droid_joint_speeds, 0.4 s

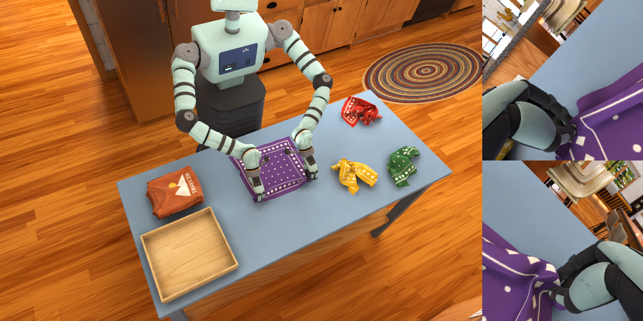R joints 76 38 -86 75 57 -65 101, 633 -141 862, 8 -1 -100, 99 -14 8, 0, tips 14 36 102, 18 48 104, 3 48 104. L joints 70 33 -74 72 53 -72 97, 633 113 863, 8 1 -100, -99 -14 -8, 0, tips 14 -36 103, 17 -49 104, 4 -48 104. Torso joints 277. Base. Camera 1184 -519 2098, -50 26 -82, 42 91 3

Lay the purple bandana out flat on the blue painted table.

[0.01, -0.07, 0.01, -0.21, 0.20, 0.09, -0.24, 1.00, 0.000, 0.000, 0.000, 0.000, 0.000, 0.000, 0.000, 0.000, 0.000, 0.03, -0.08, 0.01, -0.22, 0.18, 0.07, -0.21, 1.00, 0.000, 0.000, 0.000, 0.000, 0.000, 0.000, 0.000, 0.000, 0.000, 0.000, 0.000, 0.000, 0.000]
